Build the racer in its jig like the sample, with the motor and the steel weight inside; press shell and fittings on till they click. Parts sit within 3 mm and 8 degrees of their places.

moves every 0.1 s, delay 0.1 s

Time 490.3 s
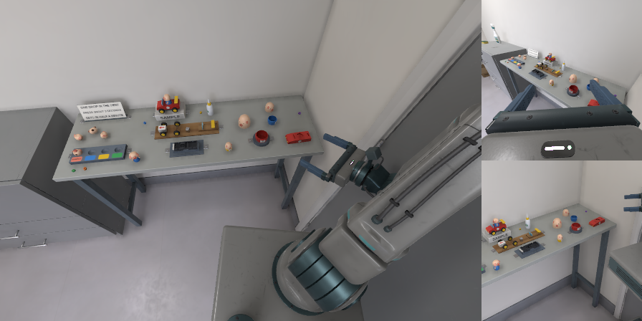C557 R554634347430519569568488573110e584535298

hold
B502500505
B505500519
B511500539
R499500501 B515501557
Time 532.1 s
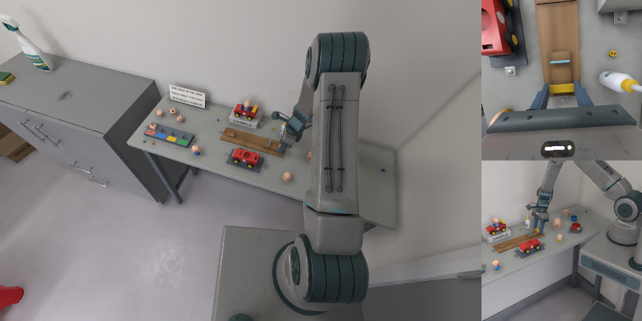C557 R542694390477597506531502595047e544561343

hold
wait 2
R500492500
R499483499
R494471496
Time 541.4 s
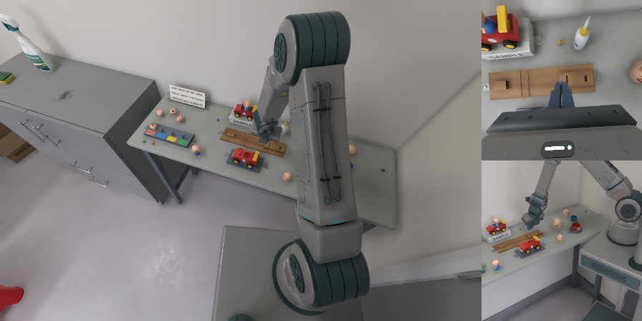C557 R523680390513592538595499468003e525547331

R455493475
R455500475
R456502477
R465506481500499500500
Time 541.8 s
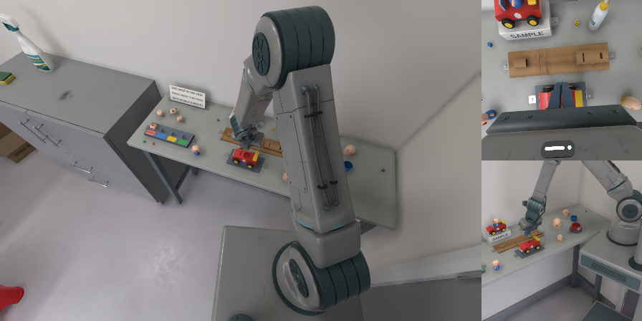C557 R505679380514592538595499468003e516545326

R476509487
R489508494
R496503498
hold
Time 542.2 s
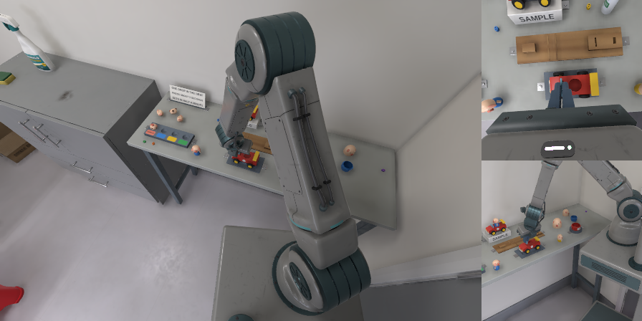C557 R499682377514592538595499469003e512546326

hold
R501502500500501501500
R502503501
R502504500500501500500
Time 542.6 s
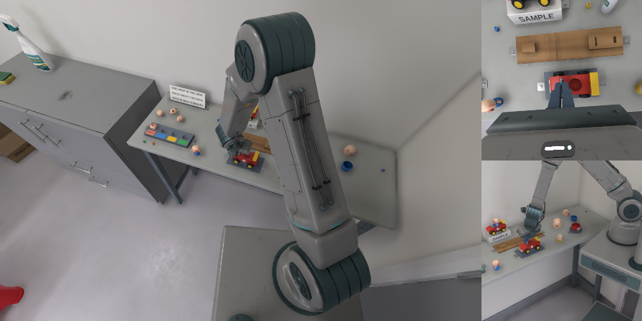C557 R499682377513592538595500468003e512547326

R501505500
R500506500
R500506501
R500506500
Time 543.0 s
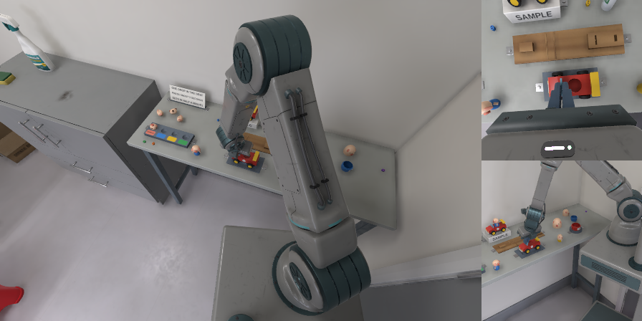C557 R499684377514592538595499467003e511548327

R500506500
hold
R500502500
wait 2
R500504500
R500507501
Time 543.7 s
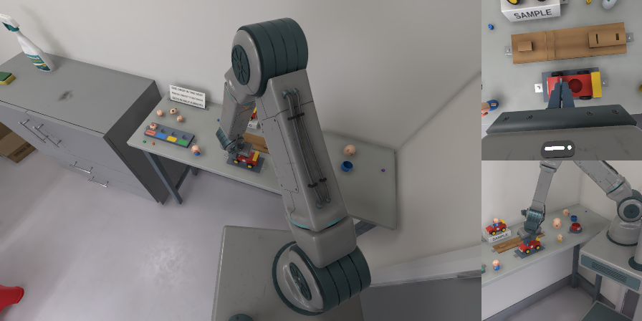C557 R499686377514592538595499467003e510549328

R501509501
R501511502
hold
hold
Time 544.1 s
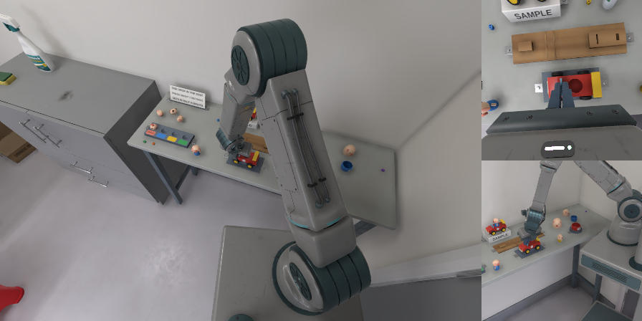C557 R499686378514591539595500467003e510550329

R500507501
R500503500
R500500500
R500498499
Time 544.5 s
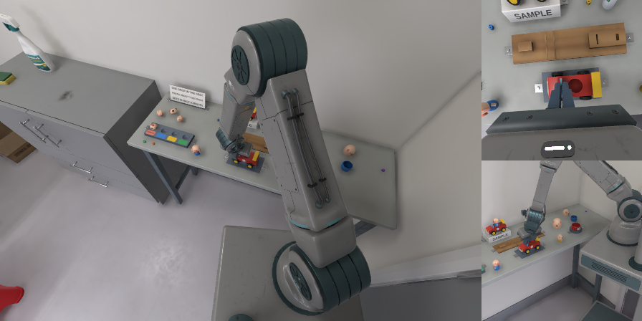C557 R499686377514591538595499467003e511549328

R500497499
hold
hold
hold
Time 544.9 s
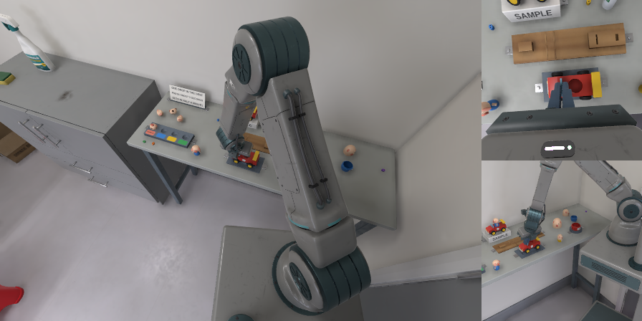C557 R499685377513592538595499468003e511549328

R500502500
R500503500500500500517
R500503500
hold
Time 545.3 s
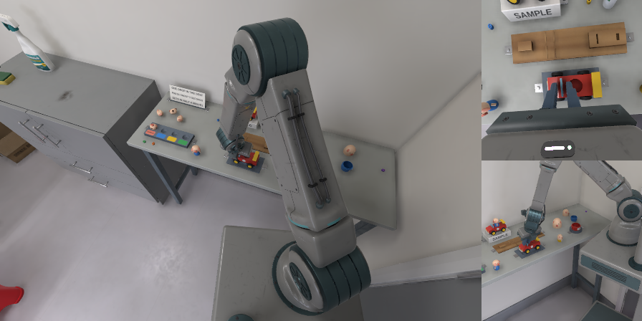C557 R499686377514592538595499468020e511550328

hold
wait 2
R500490499
R499481500500499500500
R490477502500494500500
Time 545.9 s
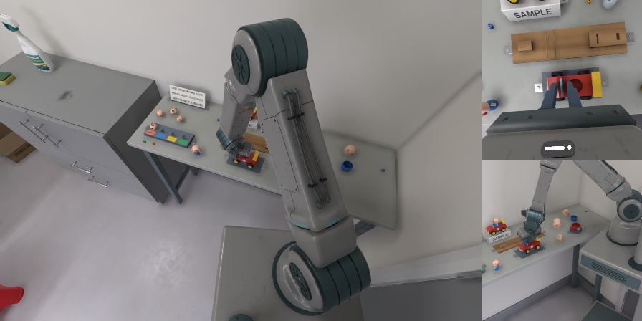C557 R499684377514592538595499468020e512547326

R480482504500487500532
R470488507500476500500
R466493507501468500500
R465497507501464500500
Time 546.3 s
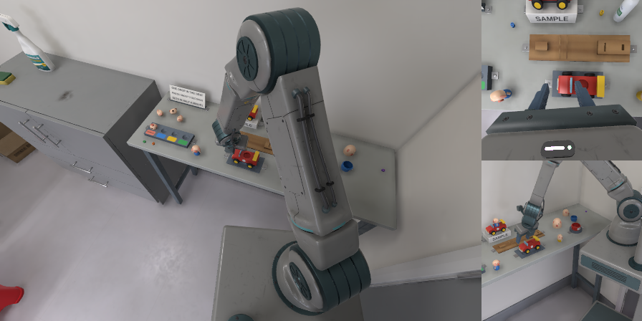C557 R492677378507592540599500484052e513544324

R464499506500463500500
R464500506500463500500
R465500505500463501500
R465499505500463501500
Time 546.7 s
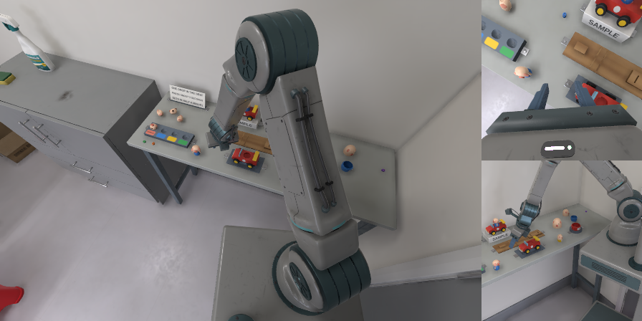C557 R476677381484591537592500540052e512546325

R465499505500463501500
R464500504500462501500
R465501504500463501500
R467503504500463500500
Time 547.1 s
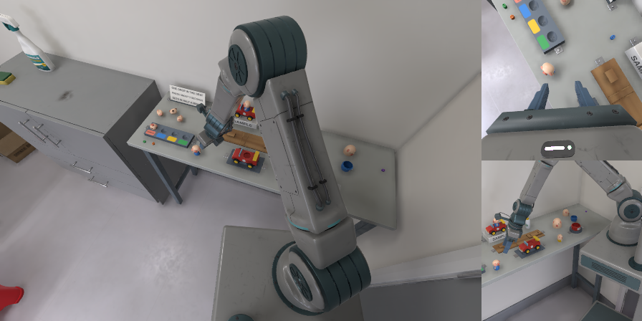C557 R462677382466591524559502580052e508550328

R468506502500464500500
R474512501500469500500
R482516501500476501500
R491513501500487501500
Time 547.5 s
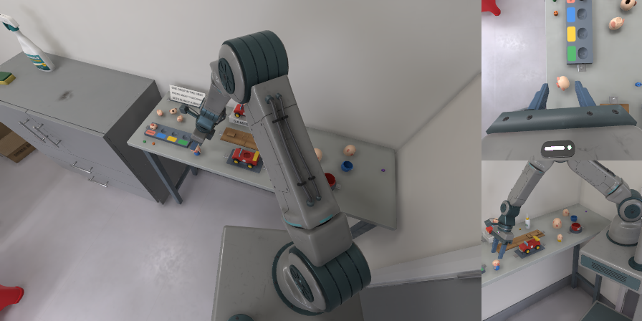C557 R451680383458591505517502599052e504559333

hold
hold
R500499500500500500500
R500500500
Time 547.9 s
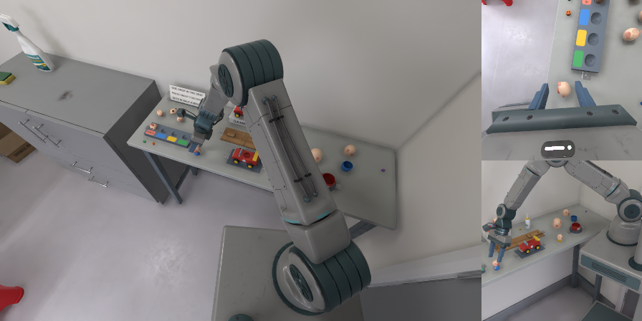C557 R449683383457590502509502600052e504561334

hold
R501501500500497500500
R502502501500492500500
R502504501500488500500
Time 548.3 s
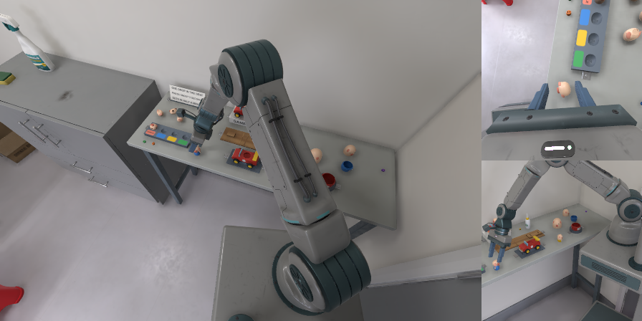C557 R449683383457590501506502600052e504562335

R503505501500487500500
R502508501500489500500
R502515500
R500518500
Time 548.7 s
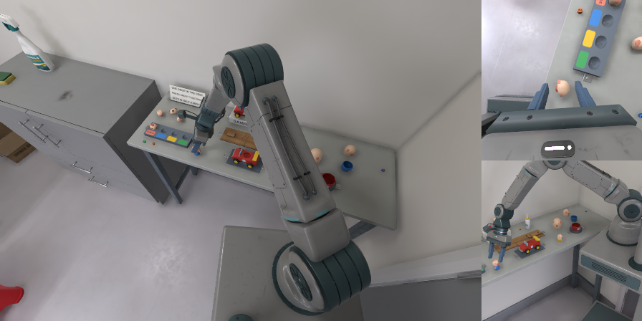C557 R450685384458590495492502600052e505564337

R500518500
R500512500
R500507500
hold
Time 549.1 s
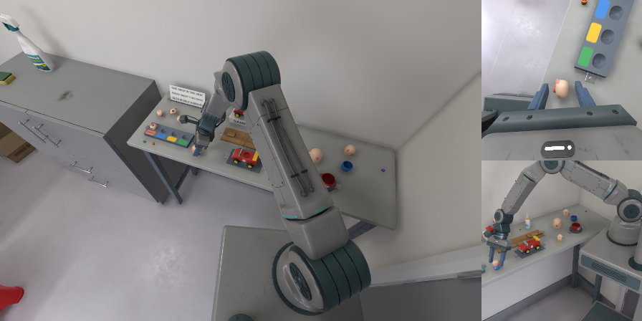C557 R450691384458590494490502600052e505569340

hold
R500500500500500500460
R500500500500500500460
R500500500500500500462
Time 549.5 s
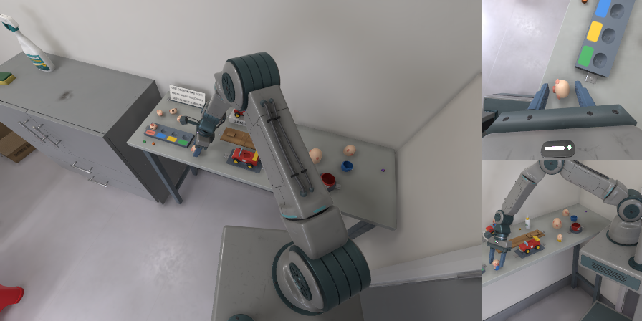C557 R450692384458590494490502600031e505570340

hold
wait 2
R500490500
R501479500500501500500
R504469500501507500500
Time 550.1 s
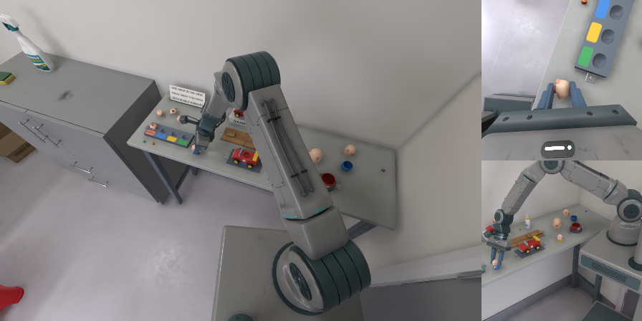C557 R450690384458590494490502600030e505569340

R509468499500515500500
R517469499500526500500
R525473498500534500500
R533480496501539500500
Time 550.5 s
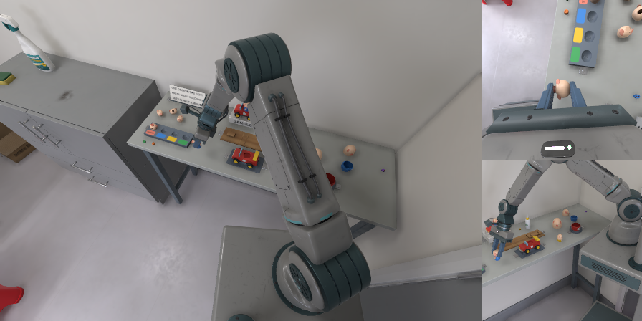C557 R456676384458591508522502597030e508554331

R537486496500539500500
R539492496500539500500
R539495495500539500500
R540498493500539499500
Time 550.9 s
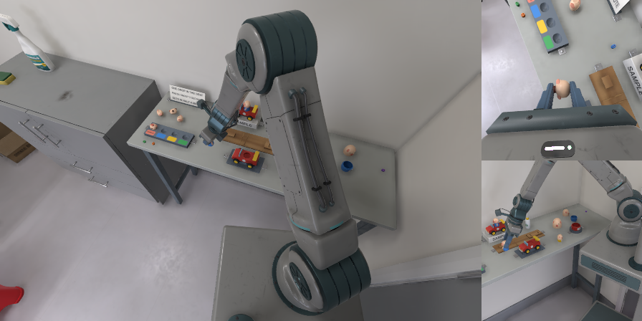C557 R469672382467591527565501576030e512546325

R542499493500539499500
R542501493500539500500e515493497
R542501493500539500500e510495496
R541501492500539500500e502495494
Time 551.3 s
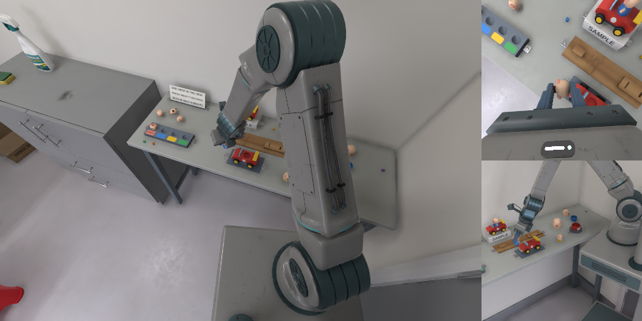C557 R487672379489591540597500525030e520541322

R541501491500539499500
R540504491500537499500
R536507492499532500500
R523512495499520500500
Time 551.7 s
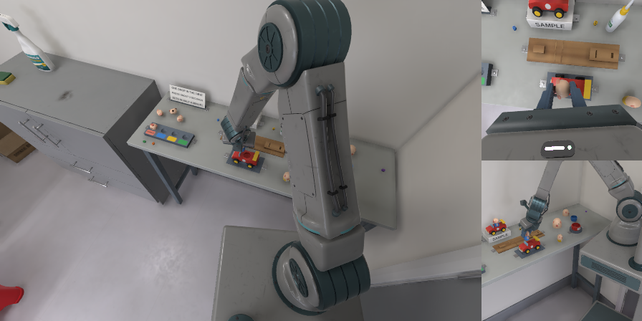C557 R502673377509591541598499480030e520540321

R509516498
R501512500
R499505500
hold
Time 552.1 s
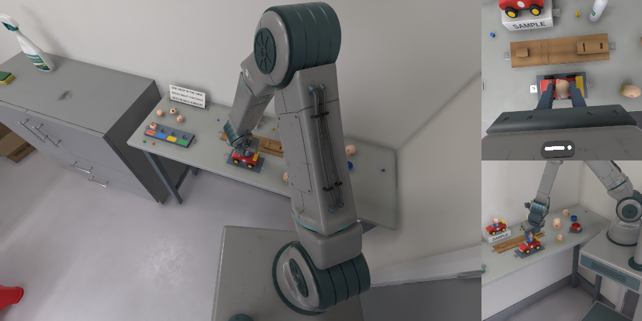C557 R506677376514591539595499468030e519543324

hold
hold
R500501500501501500500
R500502499502502500500
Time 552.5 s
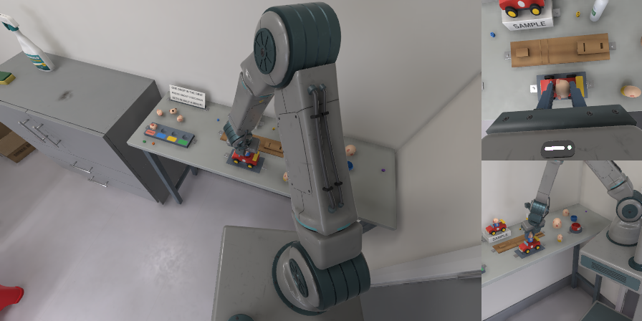C557 R506678376514591539595499469030e519543324

R499504499
R499505500
R500506500
R500507500
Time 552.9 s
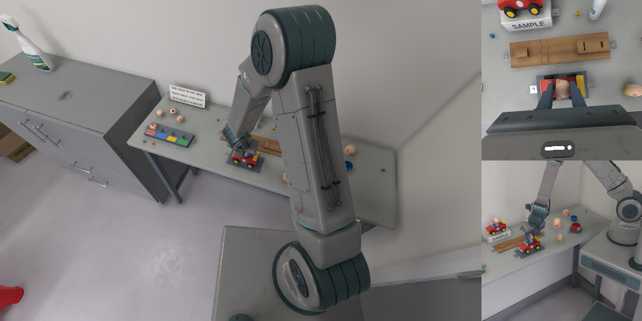C557 R505680375515591540594499467030e518544326

R500507500
R500506500
hold
hold
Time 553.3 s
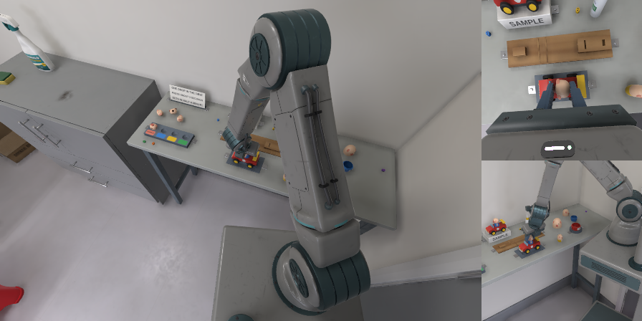C557 R505682376515590540594499467030e517546327

R500504500
R501507501
R501509502
R500510502
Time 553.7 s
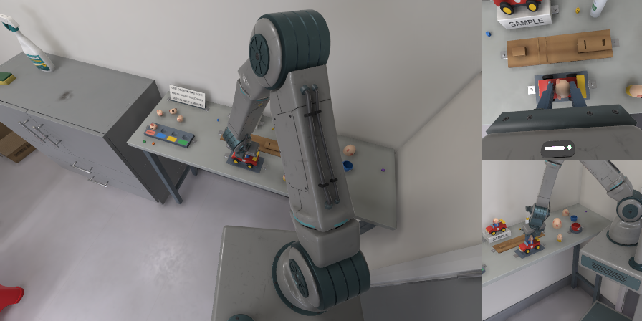C557 R505682376515590540594499467030e517546328

hold
hold
R500507500
R500503500
R499500499
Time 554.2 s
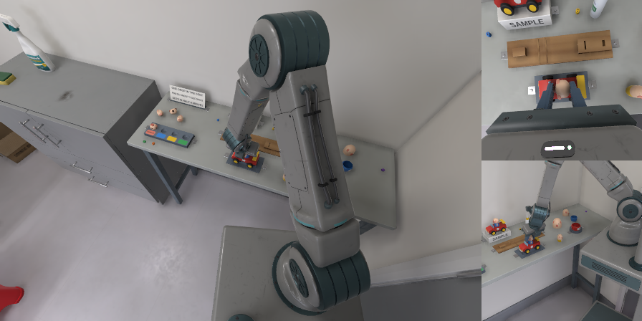C557 R506682376515590541594499467030e517546328

R499497499
R499496499499500500500
hold
hold
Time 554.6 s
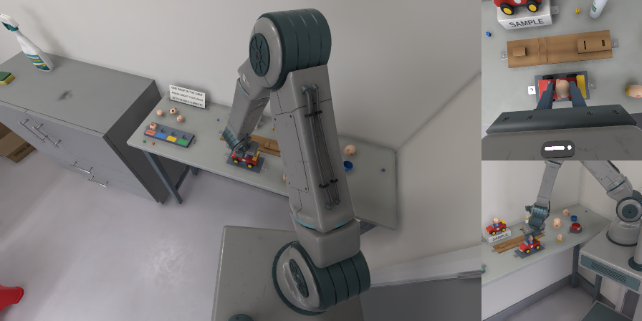C557 R506681375515590540594499467030e517545327

hold
R500502499
R500503499500500500514
R500503499
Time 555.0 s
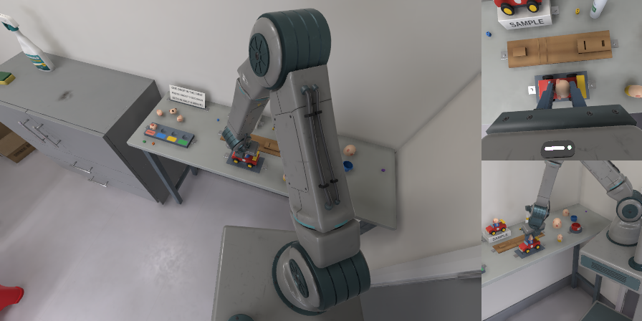C557 R505681376515590540594499467033e517546327

hold
hold
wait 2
R500481500500500500536
R501462499
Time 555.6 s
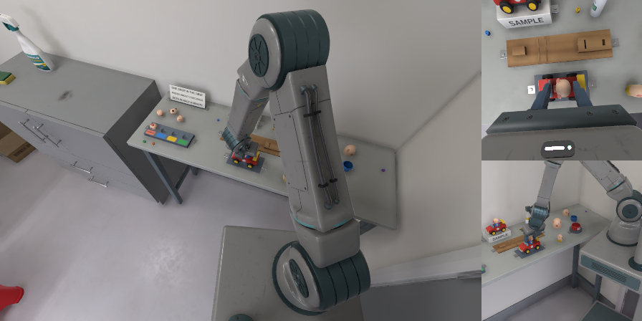C557 R505682375515590540594499467044e517546327

R502448495
R504450489
R505459484499500500500
R506471480
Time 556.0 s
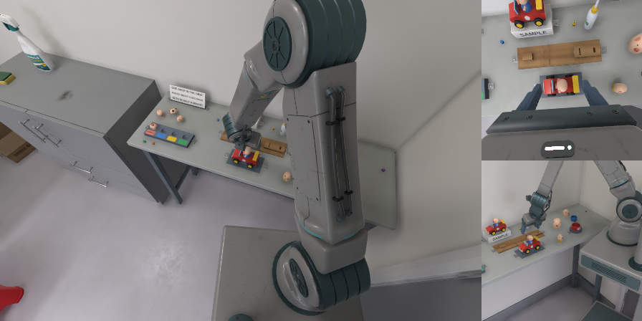C557 R506663373515590540594499467080e524532311

R505485485
hold
hold
hold
